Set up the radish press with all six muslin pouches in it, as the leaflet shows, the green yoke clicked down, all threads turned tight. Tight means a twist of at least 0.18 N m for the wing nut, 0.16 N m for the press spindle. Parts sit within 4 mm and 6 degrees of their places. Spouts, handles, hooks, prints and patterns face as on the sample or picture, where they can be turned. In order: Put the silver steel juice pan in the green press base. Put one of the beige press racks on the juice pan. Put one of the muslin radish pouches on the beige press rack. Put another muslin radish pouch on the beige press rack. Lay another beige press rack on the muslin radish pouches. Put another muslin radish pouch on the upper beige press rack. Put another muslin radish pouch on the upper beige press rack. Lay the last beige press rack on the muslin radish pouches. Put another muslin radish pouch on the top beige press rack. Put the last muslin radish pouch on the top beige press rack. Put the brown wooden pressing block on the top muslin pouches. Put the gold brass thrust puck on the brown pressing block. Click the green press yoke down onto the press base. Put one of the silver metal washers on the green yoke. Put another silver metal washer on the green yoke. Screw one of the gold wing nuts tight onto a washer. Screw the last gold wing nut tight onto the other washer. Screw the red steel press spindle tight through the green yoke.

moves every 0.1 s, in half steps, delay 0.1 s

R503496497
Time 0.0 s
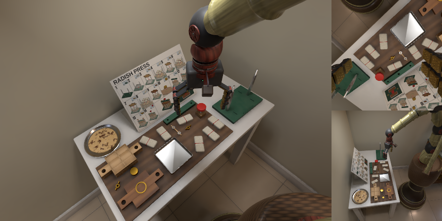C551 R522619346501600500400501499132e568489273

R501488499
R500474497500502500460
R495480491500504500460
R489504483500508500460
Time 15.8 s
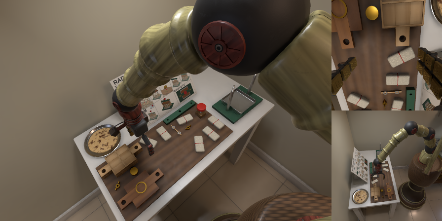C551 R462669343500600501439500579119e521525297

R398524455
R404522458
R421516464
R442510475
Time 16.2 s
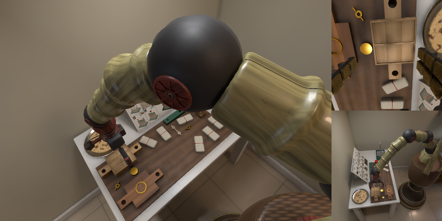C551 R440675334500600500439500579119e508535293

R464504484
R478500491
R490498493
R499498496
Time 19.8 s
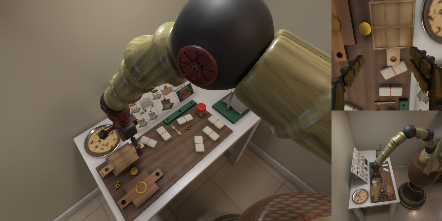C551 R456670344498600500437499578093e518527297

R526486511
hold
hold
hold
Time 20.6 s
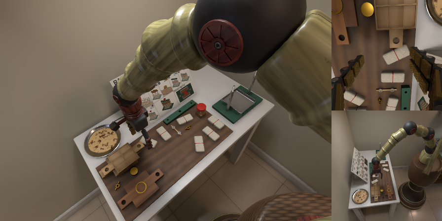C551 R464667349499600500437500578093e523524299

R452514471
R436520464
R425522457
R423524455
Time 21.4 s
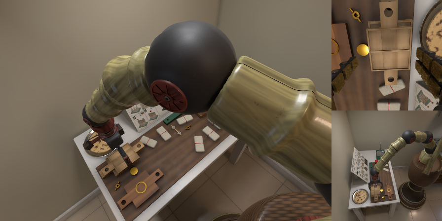C551 R440675336500600500437500578119e508536294

R478504485
R486500491
hold
hold
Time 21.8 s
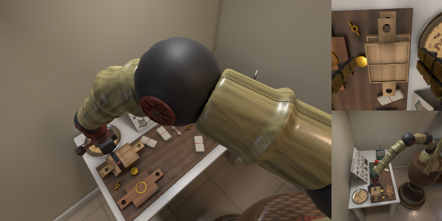C551 R434677332500600500437500577119e504539292

hold
R501510499
R501524499
R501534499
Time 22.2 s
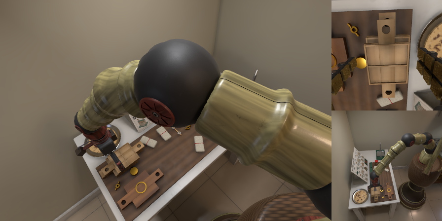C551 R434679332499600500437500577119e504539292

R500530500
R504524499
R504516499
hold
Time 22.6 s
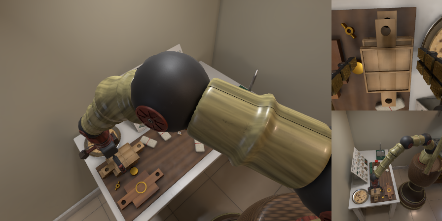C551 R434685333499600500437500577119e502544294

hold
hold
R501496499501500499474
hold
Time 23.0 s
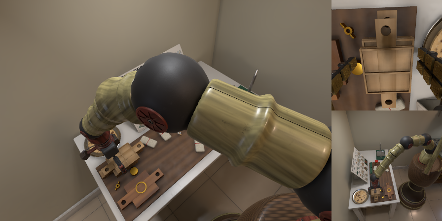C551 R434686333499600500437500577119e502545294

hold
hold
hold
hold
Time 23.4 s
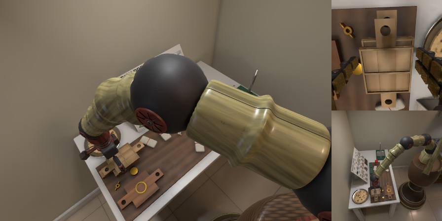C551 R434686333500600500437500577110e502545294

hold
hold
hold
hold
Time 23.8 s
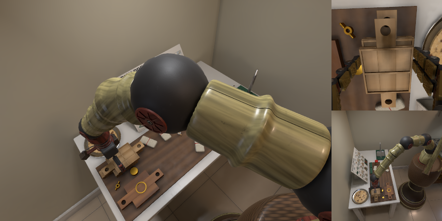C551 R434686333500600500437500577102e502545294

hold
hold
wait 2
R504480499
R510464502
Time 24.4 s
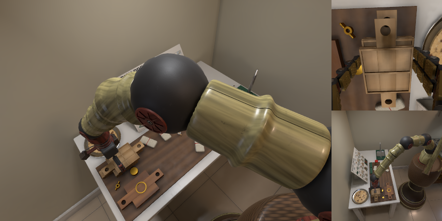C551 R434686333500600500437500577102e502545294

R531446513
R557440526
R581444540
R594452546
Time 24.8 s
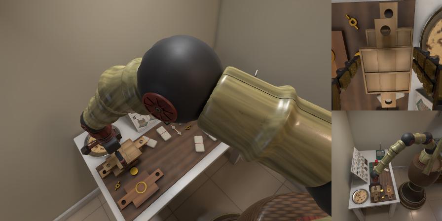C551 R439678335499600501437499577102e507537294

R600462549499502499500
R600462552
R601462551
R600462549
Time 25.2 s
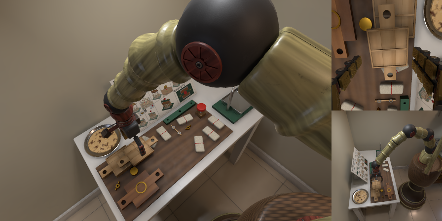C551 R459670346499600500437499578102e519527298

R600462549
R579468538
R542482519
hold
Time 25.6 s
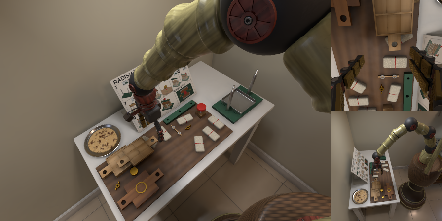C551 R478663356499600500437499578093e531520301

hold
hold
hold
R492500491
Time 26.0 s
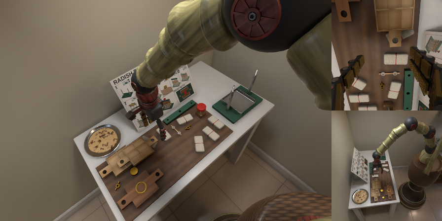C551 R478663356500600500437500578093e532520301

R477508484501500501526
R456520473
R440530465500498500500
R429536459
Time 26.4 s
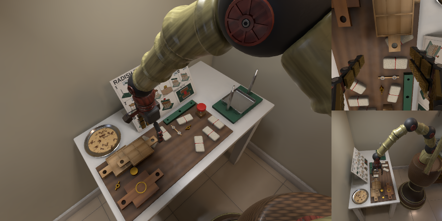C551 R474665353499600500437499578093e529521301

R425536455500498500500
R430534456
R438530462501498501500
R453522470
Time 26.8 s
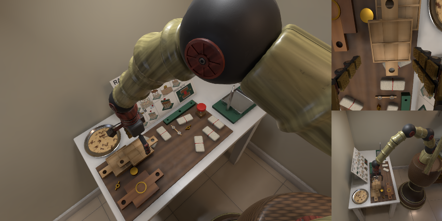C551 R459673345501600500436500577109e518529298

R465514477
R478508485
R486504491
R495502494
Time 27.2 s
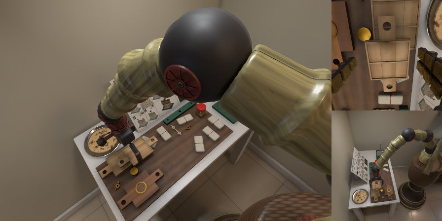C551 R450677341500600501436500577119e513534297

hold
hold
hold
R501508499496500504500
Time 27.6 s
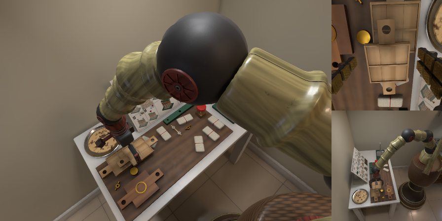C551 R449678340500600501436499577119e512534297

R503522500491498505500
R503534500491498505500
R501532501493500504500
R501524499
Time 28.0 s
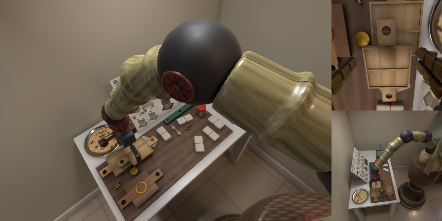C551 R449683340497600495435502576119e512537299

R501514499497500503500
hold
hold
hold
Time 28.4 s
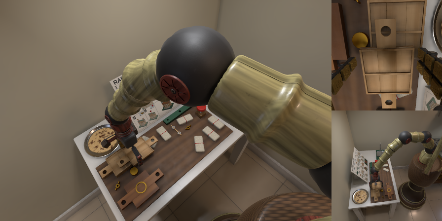C551 R449687340496600493435502576119e511541301

R503496497500500500470
hold
hold
R501496499
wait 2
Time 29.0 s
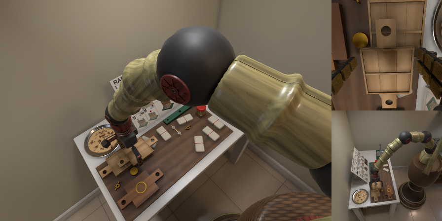C551 R449687340496600493435503576115e511540301

hold
hold
hold
hold
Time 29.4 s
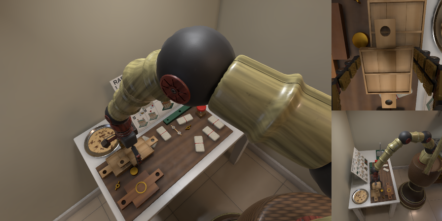C551 R449687340496600493435503576102e511540301

hold
hold
hold
hold
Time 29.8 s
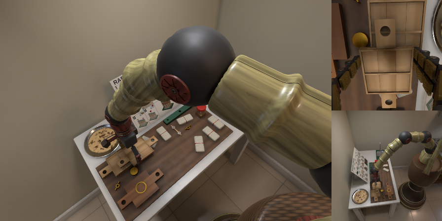C551 R449687340496600493435503576101e511540301

R501484499
R501472499
R501464499
R504466496501500499500
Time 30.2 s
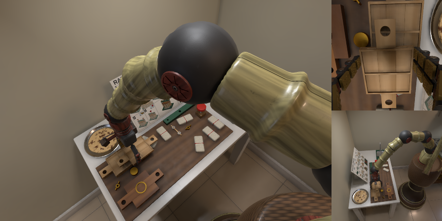C551 R449683341496600493435502576101e512539301

R503472497
R500478497
hold
R501494499
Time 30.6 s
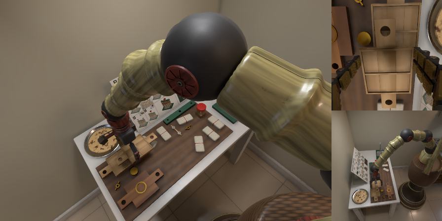C551 R449679340496600494435502576101e513536299

hold
hold
R515486505
R532476514
R560464529
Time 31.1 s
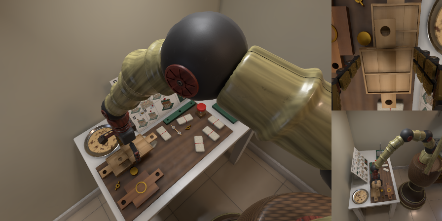C551 R450679341497600494435502576101e513535300

R581460540500502500500
R594458546
R599456548501502499500
R599456548
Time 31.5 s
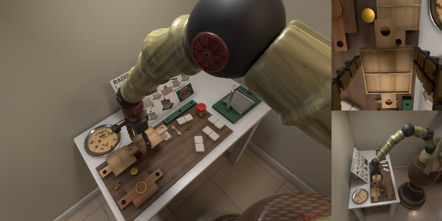C551 R465672348495600494436502577101e523527302

R599456548502500496500
R600456549502500496500
R599454551503502497500
R599454551503502497500
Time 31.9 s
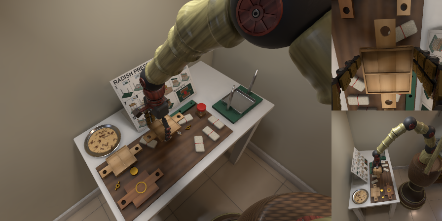C551 R484664359496600495436502577101e536520305

R600456549
R600456549
R599454551503502497500
R599454551
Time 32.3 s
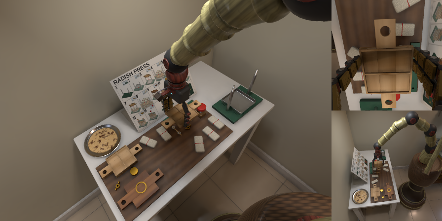C551 R504655369497600496437501578101e548514306

R600456549503502497500
R600458549
R601458551503502497500
R603466552
